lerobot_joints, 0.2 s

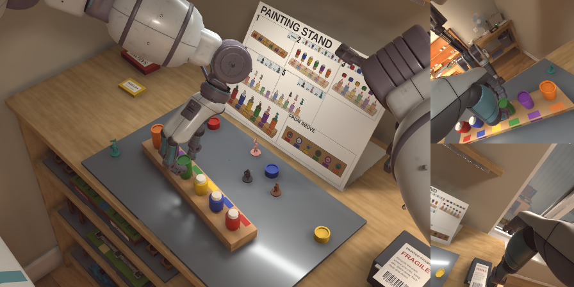R joints 105 55 -91 115 54 -74 72, 704 -208 400, 12 1 -99, 99 -10 12, 119, tips 21 -14 152, 30 130 154, 6 130 155. L joints 94 40 -112 88 115 -90 -135, 569 237 96, 0 0 -100, 100 5 0, 22, tips 25 -37 153, 34 -81 154, 8 -77 153. Torso joints 560. Camera 55 -473 997, 46 55 -70, 76 -64 0
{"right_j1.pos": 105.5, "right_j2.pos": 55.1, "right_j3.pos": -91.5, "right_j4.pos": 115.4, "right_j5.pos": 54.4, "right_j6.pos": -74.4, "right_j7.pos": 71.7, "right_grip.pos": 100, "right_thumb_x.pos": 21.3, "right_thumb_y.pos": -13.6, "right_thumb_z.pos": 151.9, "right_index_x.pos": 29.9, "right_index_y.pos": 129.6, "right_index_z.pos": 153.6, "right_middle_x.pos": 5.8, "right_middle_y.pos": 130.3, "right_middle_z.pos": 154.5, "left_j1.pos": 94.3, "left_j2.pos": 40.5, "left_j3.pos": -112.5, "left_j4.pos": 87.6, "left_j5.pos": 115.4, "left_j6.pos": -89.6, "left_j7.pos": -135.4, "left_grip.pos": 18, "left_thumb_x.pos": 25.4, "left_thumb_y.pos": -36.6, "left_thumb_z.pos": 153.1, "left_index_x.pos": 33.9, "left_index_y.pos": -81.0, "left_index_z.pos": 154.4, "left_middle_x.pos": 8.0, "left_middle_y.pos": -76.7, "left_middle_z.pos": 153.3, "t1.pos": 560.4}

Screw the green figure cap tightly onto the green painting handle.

{"right_j1.pos": 105.5, "right_j2.pos": 55.1, "right_j3.pos": -91.5, "right_j4.pos": 115.4, "right_j5.pos": 54.4, "right_j6.pos": -74.4, "right_j7.pos": 71.7, "right_grip.pos": 100, "right_thumb_x.pos": 21.2, "right_thumb_y.pos": -13.5, "right_thumb_z.pos": 151.9, "right_index_x.pos": 30.0, "right_index_y.pos": 129.5, "right_index_z.pos": 153.6, "right_middle_x.pos": 5.7, "right_middle_y.pos": 130.2, "right_middle_z.pos": 154.5, "left_j1.pos": 94.3, "left_j2.pos": 39.8, "left_j3.pos": -113.2, "left_j4.pos": 87.4, "left_j5.pos": 114.6, "left_j6.pos": -90.2, "left_j7.pos": -137.1, "left_grip.pos": 6, "left_thumb_x.pos": 20.5, "left_thumb_y.pos": -65.7, "left_thumb_z.pos": 143.1, "left_index_x.pos": 31.5, "left_index_y.pos": -66.1, "left_index_z.pos": 149.9, "left_middle_x.pos": 8.0, "left_middle_y.pos": -68.6, "left_middle_z.pos": 150.2, "t1.pos": 560.5}
